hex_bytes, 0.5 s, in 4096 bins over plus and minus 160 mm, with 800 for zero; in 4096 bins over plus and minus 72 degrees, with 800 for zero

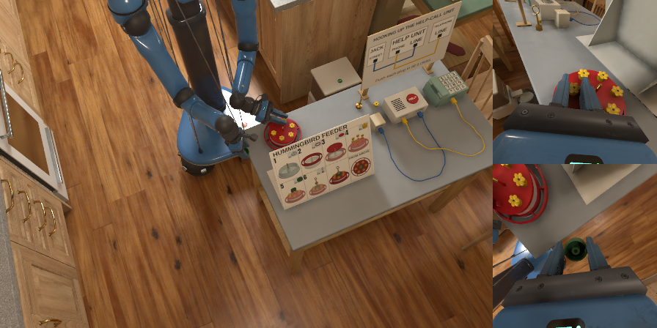R -118 1571 783, 27 96 -1, -5 0 -100, 43. L 51 1620 957, 89 40 -22, -24 1 -97, 23. Base. Camera 1690, -7 91 42, 100 7 0

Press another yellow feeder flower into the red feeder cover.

800800800800800800A6F7B4803823800800800973800800800
